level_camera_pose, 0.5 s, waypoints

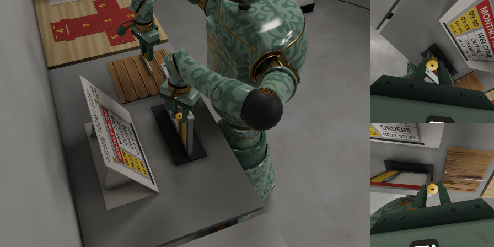R -142 857 1042, -1 100 -1, -64 0 77, 27. L -19 857 745, -2 100 -1, -85 -1 52, 27. Base. Camera 1155, 0 77 64, 100 0 0
R465714510499600499436500577027 L495714436498600499415499552027 B500500500

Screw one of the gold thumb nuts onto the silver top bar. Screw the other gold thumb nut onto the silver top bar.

R476717509500600500429500570000 L502717445499600500411499545000
